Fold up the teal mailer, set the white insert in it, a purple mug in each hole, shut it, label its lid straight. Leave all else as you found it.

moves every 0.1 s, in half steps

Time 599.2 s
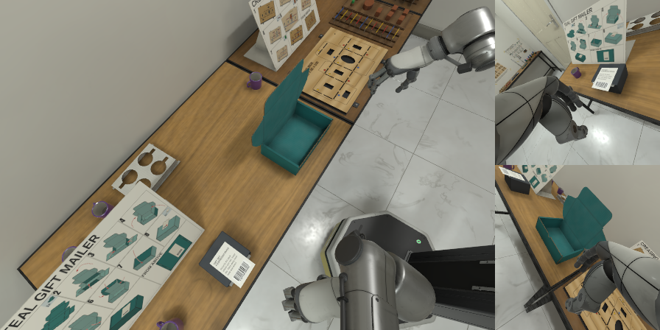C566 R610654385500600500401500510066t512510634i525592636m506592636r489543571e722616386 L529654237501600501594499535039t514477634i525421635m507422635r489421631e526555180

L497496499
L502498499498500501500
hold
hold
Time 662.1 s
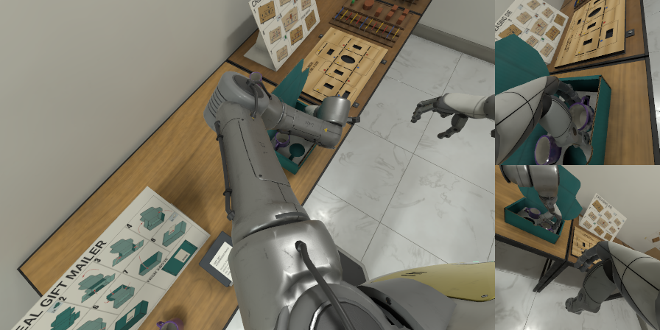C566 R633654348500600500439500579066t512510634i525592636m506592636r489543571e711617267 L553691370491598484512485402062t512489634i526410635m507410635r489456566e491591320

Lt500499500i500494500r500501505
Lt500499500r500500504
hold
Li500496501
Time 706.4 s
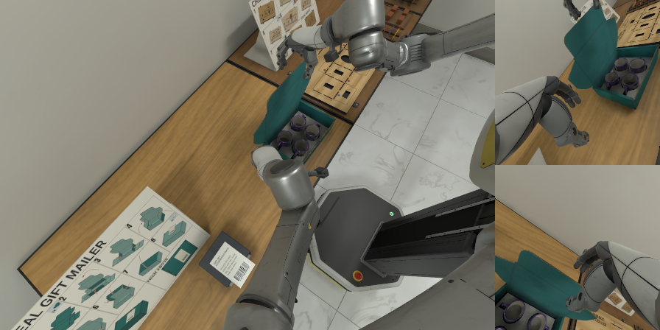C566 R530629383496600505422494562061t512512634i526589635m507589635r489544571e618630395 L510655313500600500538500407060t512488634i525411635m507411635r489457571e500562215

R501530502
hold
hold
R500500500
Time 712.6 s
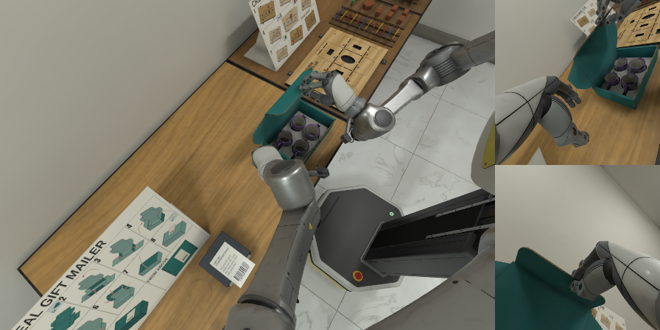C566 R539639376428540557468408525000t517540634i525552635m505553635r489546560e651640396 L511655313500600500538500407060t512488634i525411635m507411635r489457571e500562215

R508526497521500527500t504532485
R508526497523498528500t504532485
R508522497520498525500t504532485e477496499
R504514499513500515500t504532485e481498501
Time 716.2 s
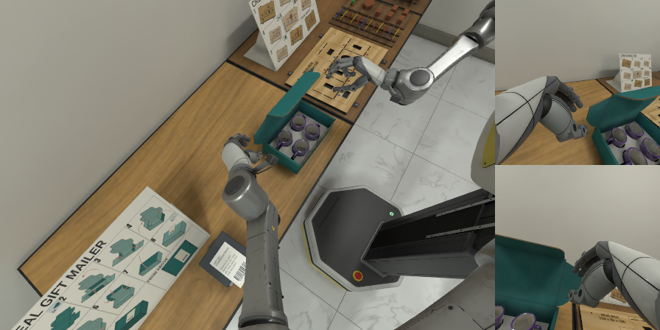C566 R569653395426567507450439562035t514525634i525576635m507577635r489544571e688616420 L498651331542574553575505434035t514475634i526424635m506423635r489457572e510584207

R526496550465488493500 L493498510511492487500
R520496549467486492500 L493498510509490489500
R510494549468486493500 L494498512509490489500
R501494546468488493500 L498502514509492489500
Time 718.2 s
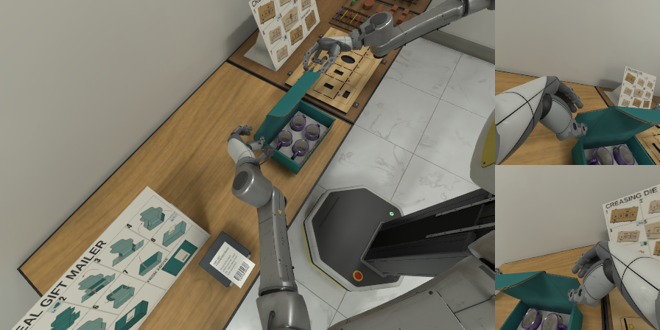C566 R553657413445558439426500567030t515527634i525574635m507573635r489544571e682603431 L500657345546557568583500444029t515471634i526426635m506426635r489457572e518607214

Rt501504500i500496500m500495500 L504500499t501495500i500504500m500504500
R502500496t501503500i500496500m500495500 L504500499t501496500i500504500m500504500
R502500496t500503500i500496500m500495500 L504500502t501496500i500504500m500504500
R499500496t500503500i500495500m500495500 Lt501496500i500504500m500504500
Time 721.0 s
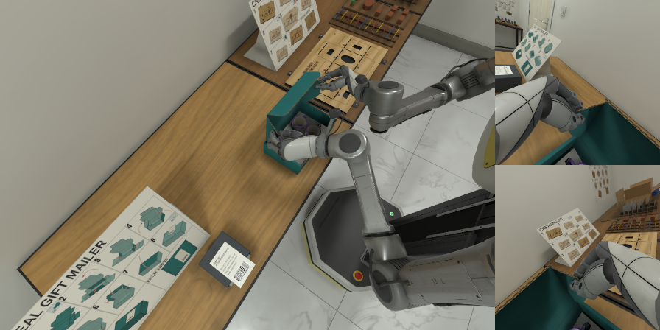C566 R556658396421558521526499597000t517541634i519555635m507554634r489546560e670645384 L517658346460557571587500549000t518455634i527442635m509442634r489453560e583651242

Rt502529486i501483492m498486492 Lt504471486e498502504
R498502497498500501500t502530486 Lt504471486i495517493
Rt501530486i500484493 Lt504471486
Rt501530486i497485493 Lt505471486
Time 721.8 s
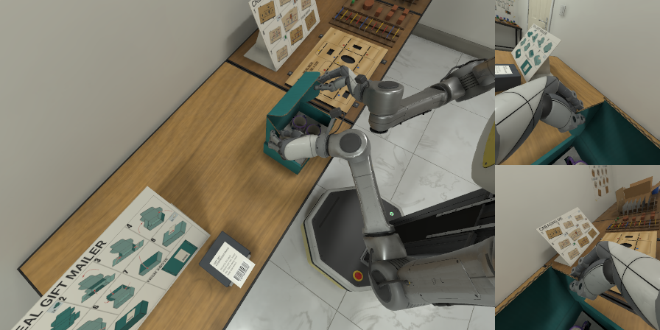C566 R556658395421558520525500597000t517540634i527556636m507554635r489547560e670646384 L518658346461557572588500548000t517456634i527441636m509442634r489453560e583651242

R497500482500484500500m502501500 L516498508500516500500m501499500
R496498481500478500500i500500499 L517498510500522500500m501499500
R495498479500474500500t500501500m500501500 L517498510500526500500t500500499i500501500m500499500
R492498479500472500500t500500499i500499499m500502499e519478540 L517498510501528502500t500500499i500500499m501498499
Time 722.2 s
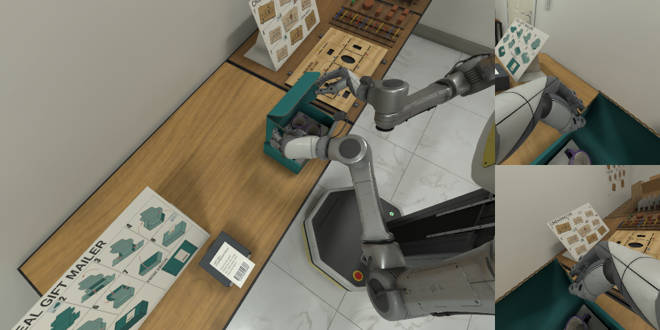C566 R555658391419558508510500600009t516535635i529565637m509557636r489547560e674644387 L522658348473558577594500533008t517461635i528434637m510440635r489453560e580650237

R493498480500468500500t500497499i499502498m500507499r500499503e519474548 L515498511501532502500t500503499i499497499m500494500r500501503
R493498483501466502500t499495499i498504498m499513500r500498506e522472551 L514498512500534500500t499507499i498495498m500490500r500501505
R495498486500466500500t499491499i498508497m499513500r500497507e523468553 L513498508500534500500t498511499i497496497m498489501r500501506
R499498491500466500500t498490500i497510497m499512500r500498507e524462554 L510498503500534500500t498512500i498495497m498490501r500501506
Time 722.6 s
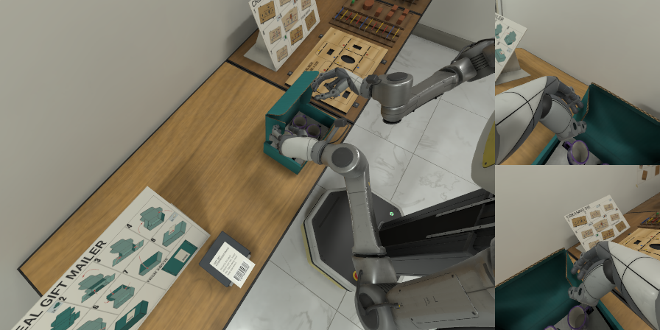C566 R554658387419558489486500599028t515528634i527574635m508570635r489544567e678638397 L525658350491558581599500510028t515471634i526424635m509428635r489454566e571647229

R503500498500466500500t498490500i498511497m499510500e526458557 L503498498500534500500t498510500i497493497m497490500r500502505
R508500501498466501500t498490500i497512498m499510500r500500503 L499498491500534500500t498509500i498491498m498490500r500502504
R514498517498468501500t498490500i497513499m499510500 L487498482500532500500t498509500i498489499m499489500
R520498535500468500500t499492500i498512500m500509500 L473498473500532500500t499508500i500490500e418440443
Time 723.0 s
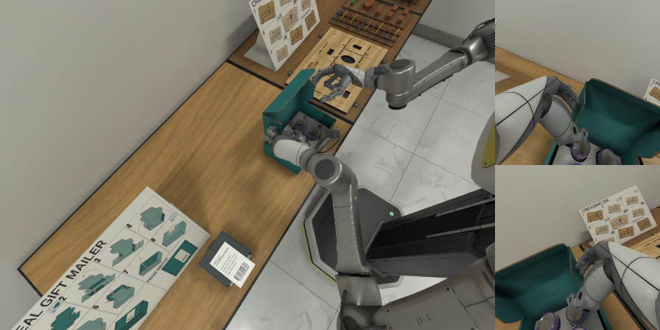C566 R556658389424558469462500593055t513515634i523590632m507584635r489543571e684628409 L524658348511558581599500486053t513483634i523411633m507415635r489457571e557640219

R525498546500466500500t499496500i499508501 L461498466500534500500e409426442
R526498550500466500500t500499500i502501502 L456498463500534500500i501498501e410420446
R527498552500464500500t500501500i503495502 L456498463500536500500i502503502m500499500
R525496549500464500500i502493502 L458498466500536500500i502505502
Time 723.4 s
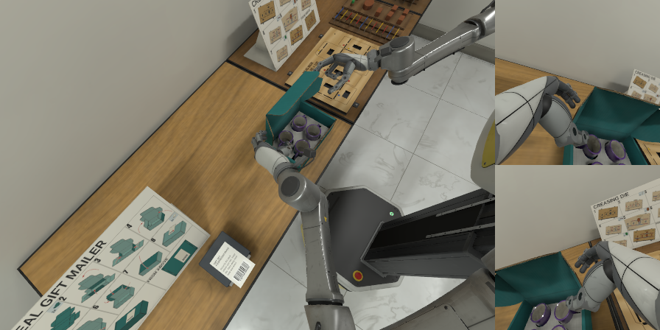C566 R562658399435558450439500579060t512513634i525591635m507588635r489543571e692613421 L516658340532558575592500460059t513486634i525409635m507413635r489457571e538623207

R517496544499464498500i501495501 L461496473499536498500
R510496537500464497500 L466496483497536500500
R499496530499464496500 L471496494494536499500
R491496521501466494500 L475494503494536499500
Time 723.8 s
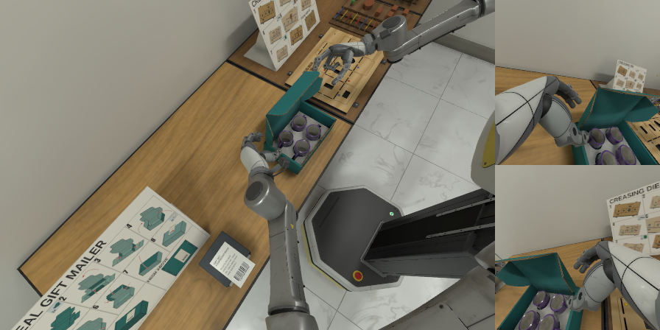C566 R563657405452559435420502560058t513514634i525588635m507588635r489543571e690601430 L510657337552559562578498437058t513486634i526412635m507412635r489457571e520604207

R484494519501466494500 L478494511494534499500
R482494516501464492500 L483494514492534499500
R481494511501464492500e430458536 L486494518492536499500
R480492510501466492500 L484494519493536500500
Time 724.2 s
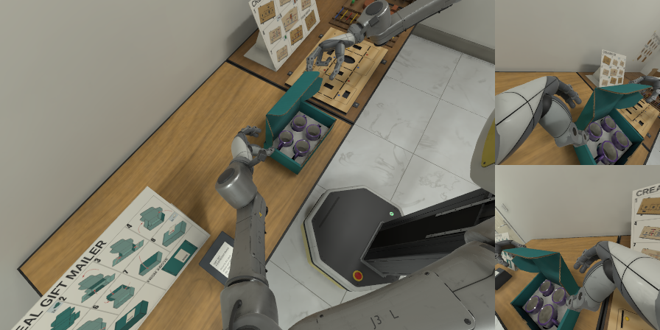C566 R560657408474561425407507537058t513514634i525588635m507588635r489543571e678592438 L507657340567560544559494419058t513486634i526412635m507412635r489457571e504587220

R480494510501466492500 L486494518491536501500
R478494511503464493500 L487494516491536501500e456446590
R479494508503464493500 L487494519490536500500e466462593
R479494508501466492500 L488494521490536500500
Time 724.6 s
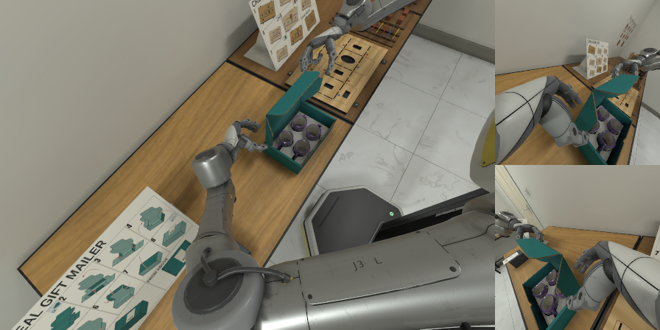C566 R556656410498562422401511512058t513514634i525588635m507588635r489543571e662587442 L504656343576562522536489407058t513486634i526412635m507412635r489457571e494576237

R479494508501466492500 L490494520491536501500
R476494505501464492500 L491496521493536500500
R473496493501466492500 L501498529493536500500
R466498480501468494500 L512500538493534500500
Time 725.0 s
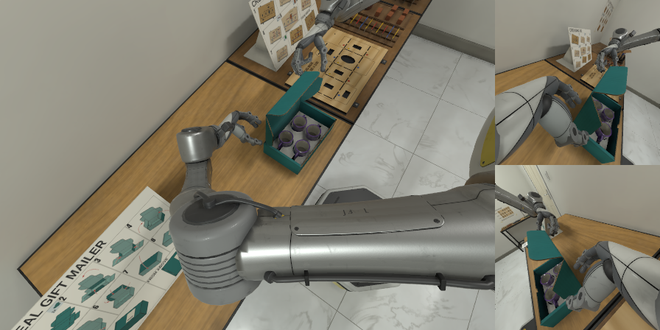C566 R551655410522562424402517486058t513514634i525588635m507588635r489543571e644585441 L503655347579562498510484402058t513486634i526412635m507412635r489457571e491573255

R467500467500480497500 L525500541496522501500
R473500463502492499500 L533502536
R487500472 L527502520498502501500
hold
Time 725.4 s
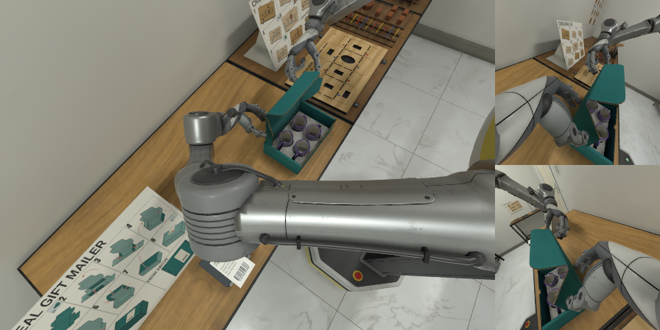C566 R546656404528562426404518479058t513514634i525588635m507588635r489543571e634586439 L507656354578562491503482402058t513486634i526412635m507412635r489457571e492573266

hold
L502498499
hold
L502498499
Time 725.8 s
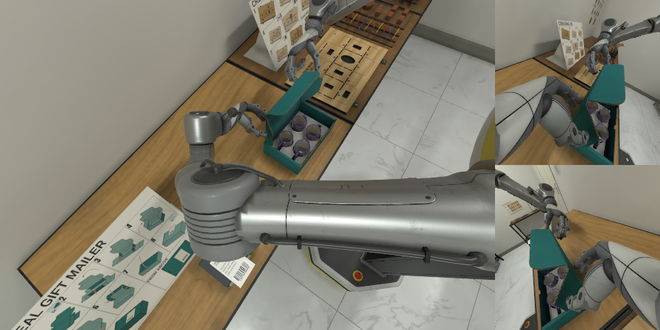C566 R546656404527562426404518480058t513514634i525588635m507588635r489543571e634586439 L507656354578562491503482402058t513486634i526412635m507412635r489457571e492573266

R502498496
R501498494
hold
hold
hold
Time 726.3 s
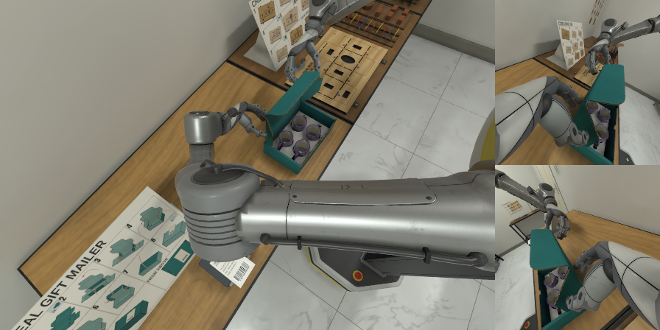C566 R546656403527562426404518480058t513514634i525588635m507588635r489543571e634586439 L507656354578562491503482402058t513486634i526412635m507412635r489457571e492573266

R510498486500516500500 L518500494502484499500
R517498473497532500500 L533500494500468497500
R516496471497534500500 L533496494500466497500
R507496475498526501500 L527494500502474499500
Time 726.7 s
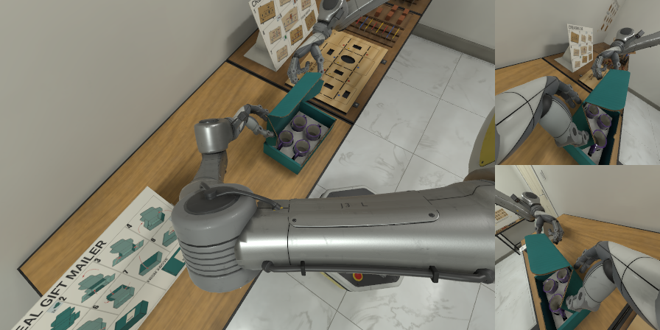C566 R548656399514561422402519497058t513514634i525588635m507588635r489543571e644585441 L512656354579561506520482404058t513487634i526412635m507412635r489457571e492573257

R500500476500510503500 L525500504503490500500
R497502472502498506500 L526502509505502504500
R504502470507496513500t500501500 L528504502510506510500t500499501
R517502468511496519500 L533504491516504516500
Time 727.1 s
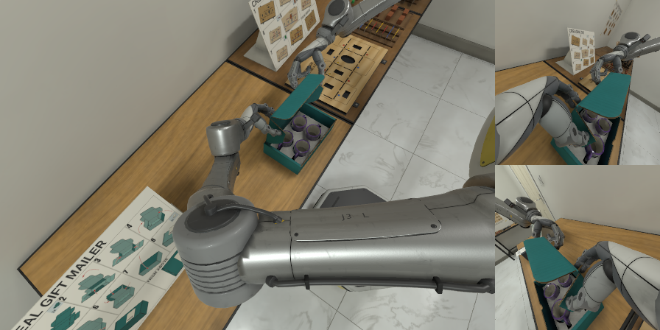C566 R547657394509563423401513500059t512513634i525588635m507588635r489543571e647587441 L517657355577563510523487404059t512488634i526412635m507412635r489457571e492575254

R528506467516498526500 L539504479521500519500
R534508468516500530500 L539508472526498523500t500498500i500501500
R538514471516500533500t500502500 L540516469530500525500t500495499i499503500m500503500r500500499
R539522472517500534500 L537522469530502525500t500493499i499504500r500500497
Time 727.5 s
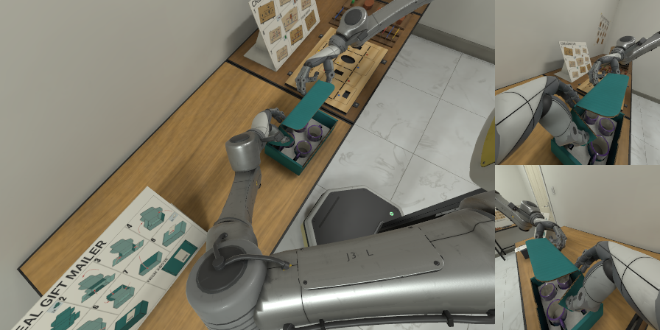C566 R553659388495573432400492499059t512513634i525588635m507588635r489543571e659594439 L525659351565573522523509403057t512486634i526412635m507413635r489457571e497585239

R537528473518498536500t500502500 L535526470529502526500t500493499i500505500m500504500
R536530474519498533500t500502500 L532530470529502526500t500495500r500500497
R535532477519498533500 L529534472530502525500t500498500m500501500r500500497
R530532481519496533500 L523534474529502524500t499499500i499504500m500499500r500499497
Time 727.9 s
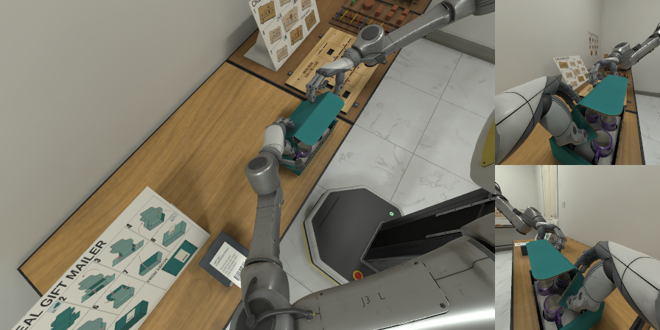C566 R560665384476578443406467494058t513514634i526589635m507588635r489543571e676609429 L531665346550578538517534407052t513483634i526413635m507416635r489457567e510603224

R526532484516496530500t500502500i500498500 L520534476526504523500t499500500i499503500r500499499
R522532489514496527500 L515532480522504521500t499500500r500499501
R519528492513496522500 L513528484517504517500t499501500r500500502
R517520496512496516500 L511524487512504513500i500502500m500499500r500501502
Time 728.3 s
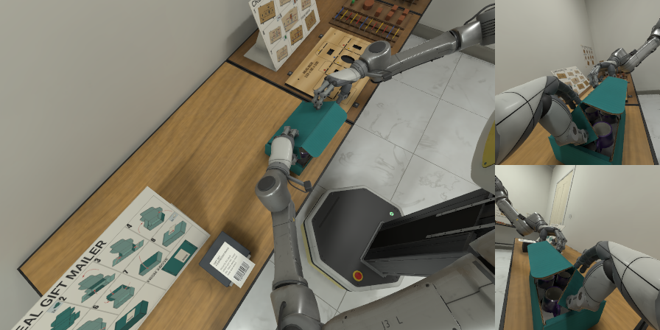C566 R565671381462578451415449486058t513514634i526589635m507588635r489543571e686622415 L533671342539578549507551414054t513485634i526413636m507415635r489456567e524616216

R514498510506498508500i500497500 L507516493509502509500r500501502
R515476521501502502500t500499500
R514462520503510493500i500500501 Lr500500501
R510456510505518487500i500501500 Lr500500501
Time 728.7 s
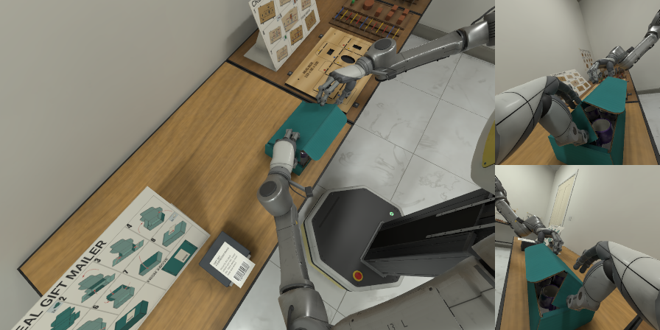C566 R567668385459579455415449487056t513515634i526586636m507588635r489543571e690619416 L534673341536578552504554416055t513485634i526412636m507415635r489457569e528619215

R505458497507524483500i500501500
R498464487507528483500 Lr500500501
R496466483507528483500
R498466484507530483500e411382585
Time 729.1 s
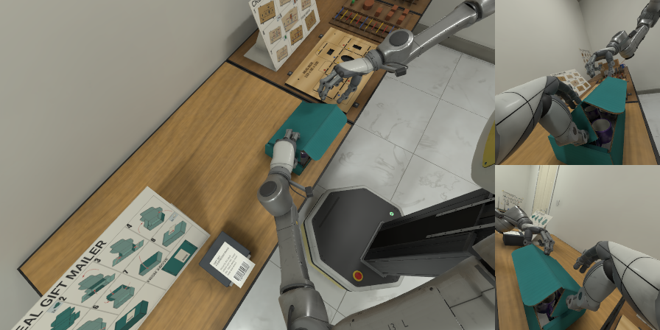C566 R567660383462587467408461502057t513514634i526587636m507588635r489543571e684600433 L534673341536578552504554416055t513485634i526412636m507414635r489457570e528619215

R499468488509530481500e410402564
R498472487509530479500
R497478478509528479500
R494482470509528479500
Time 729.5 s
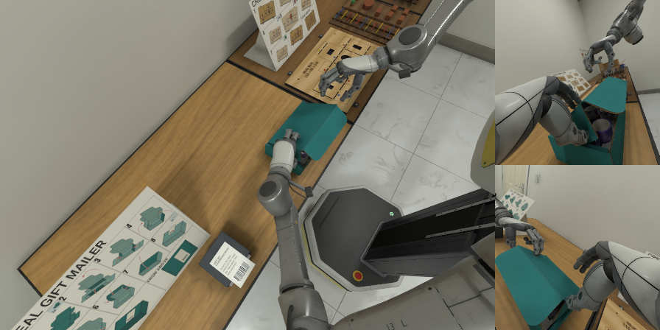C566 R567655381469593480406473522057t513514634i526587636m507588635r489543571e667586442 L534673341536577552505554416055t513485634i526412636m507414635r489457570e528619215

R488490462509528479500e404518497
R485496454511528477500
R481500450511528477500
R478504445509528479500
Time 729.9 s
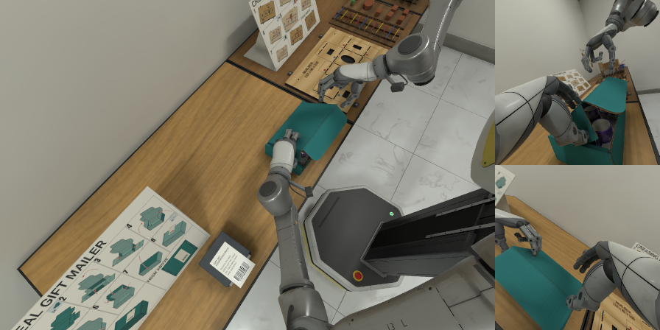C566 R564654373481598492410486541057t513514634i526587636m507588635r489543571e646592439 L534673341536578552505554416056t513485634i526412636m507414635r489457570e528619215

R477506443509528479500e380556446
R477508443510528480500e386554436
R477520447508524484500e408552433
R477536455505518487500e434546439
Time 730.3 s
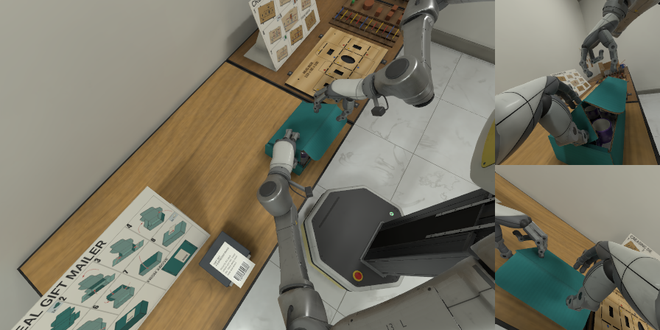C566 R560656362494600500419495558057t513514634i526587636m507588635r489543571e624604426 L534673341536577552505554416056t513485634i526412636m507414635r489457570e528619215

R484544470504510492500e464536457
R490540485e487522475
R497524495
hold
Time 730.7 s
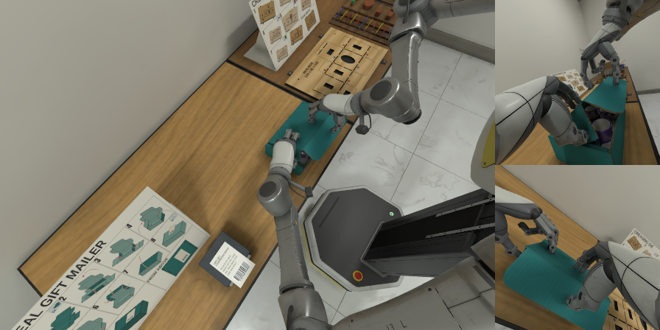C566 R557665359498600503421497562057t513514634i526587636m507588635r489543571e619609420 L534673341536577552505554416056t513485634i526412636m507414635r489457570e528619215

hold
hold
R510510493509502513500t501503500i500496500m500497501
R516520488520502525500t501505500i500495500m500496501
